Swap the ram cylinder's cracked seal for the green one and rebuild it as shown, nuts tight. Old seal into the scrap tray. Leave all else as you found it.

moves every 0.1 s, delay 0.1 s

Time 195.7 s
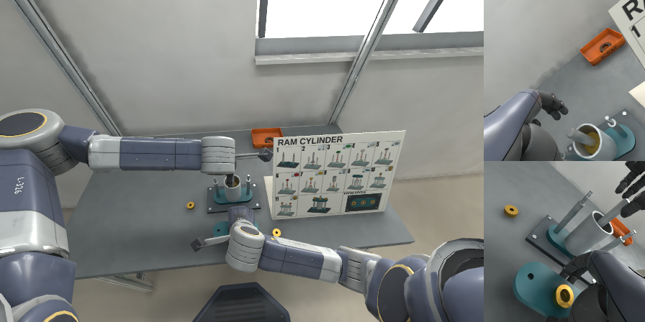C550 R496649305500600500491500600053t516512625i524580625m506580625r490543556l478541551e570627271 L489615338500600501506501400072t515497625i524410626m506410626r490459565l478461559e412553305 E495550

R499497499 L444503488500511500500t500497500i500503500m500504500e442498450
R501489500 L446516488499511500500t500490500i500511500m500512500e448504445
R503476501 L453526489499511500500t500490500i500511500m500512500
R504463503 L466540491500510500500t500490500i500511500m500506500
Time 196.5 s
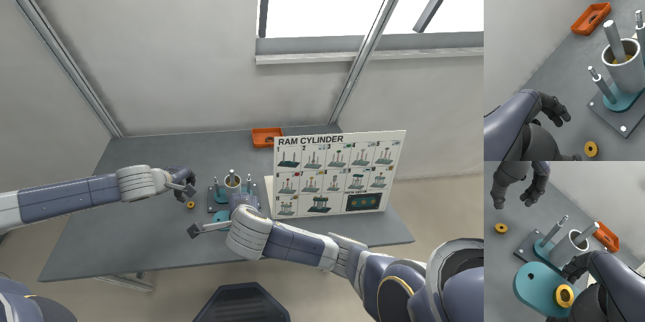C550 R498631307501600501491499600053t516512625i524580626m506580625r490543556l478541551e562625280 L455635331500600500478500402046t515485625i524424626m506425626r490459565l478461559e380563272 E495550

R500486500e473517465 L500507498t501489498i500506499m500505498r500500499l501500499e500505499
R503489499e472516462 L500507497t500499500i500499500m500499500r500501501l501500500e500506500
R504490500500501499500e474510470 L500508498i500498501e501506500
R503489502t501531493e476505478 L500508500501501500500r500500501l500500501e501505500
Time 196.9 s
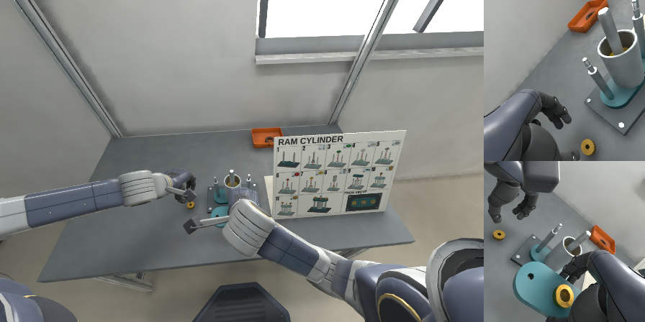C550 R497626307500600501491499600053t516512625i524580625m506580625r490543556l478541551e553630269 L454638331500600500477500403036t516478624i524428625m506427624r490460565l479461559e380564272 E495550

R503489502e476503481 L501508500
R503489501e476502483 L501508499500501500500
R502488501e476500485 L500508498
R501485503e471496487 L500508498
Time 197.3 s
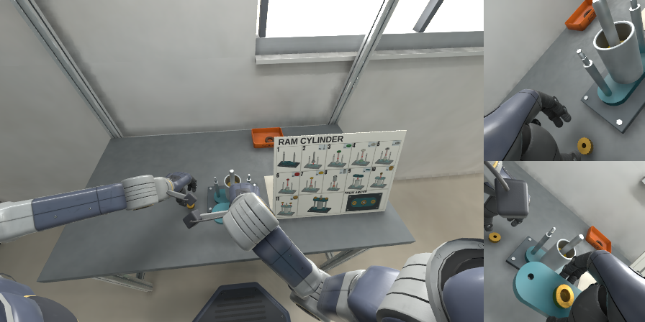C550 R499621308501600501491499600053t515513625i524580626m506580625r490543556l478541551e540632258 L454643331500600500476500403042t515482625i524425626m506424625r490460566l479461560e380567271 E495550

R500476514501501499500e455490494 L500512499500501500500
R498468526e443481504 L500516499500502500500
R495475536e452479514 L499511499
R493487544500500500500e470482521
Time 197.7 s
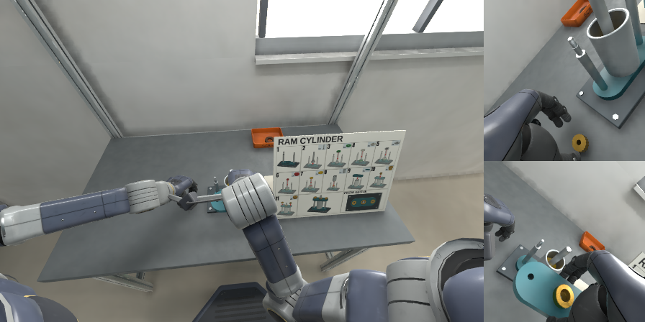C550 R498612315502600501492499600053t515513625i524580626m506580625r490543556l478541551e524627258 L454648331500600500474500403042t515482625i524425626m506424625r490460566l479461560e380570271 E495550

R493494547e481485523
R493498544
R494503532
R496507518
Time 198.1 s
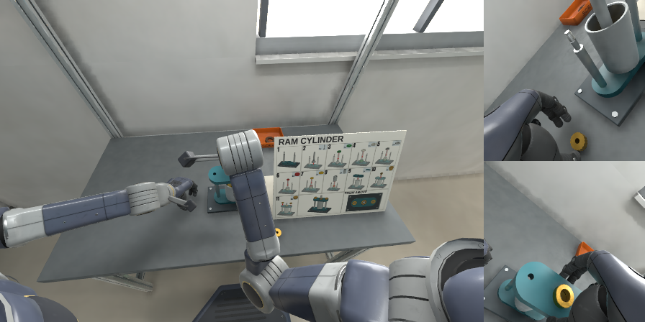C550 R494609336502600500492500600053t515513625i524580626m506580625r490543556l478541551e513619268 L454649330500600500474500403042t515482625i524425626m506424625r490460566l479461560e380571270 E495550

R499505507
hold
R501499499
hold
